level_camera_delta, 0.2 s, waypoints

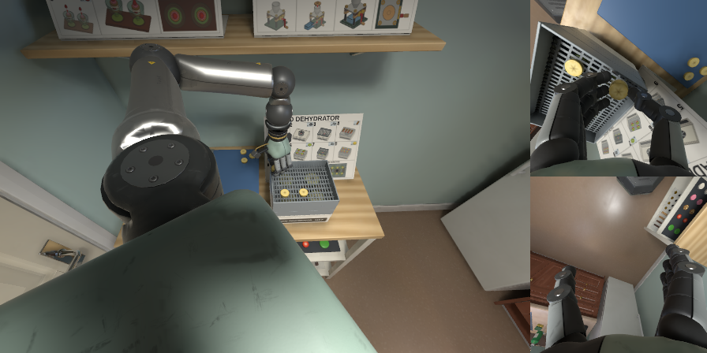R 514 324 -73, 0 100 0, -53 0 85, 126, tips 0 -75 145, 23 74 147, 0 74 147, -23 74 147. L 37 570 488, 0 100 0, -53 0 85, 27, tips 0 23 145, 23 -19 146, 0 -21 147, -23 -20 146. Base. Head 58 52. Camera 783, 0 79 61, 100 0 0

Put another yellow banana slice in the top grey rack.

R500500500500500500500 L528518504500499500485t500498500i500500500m500503499r500500500 B500500500
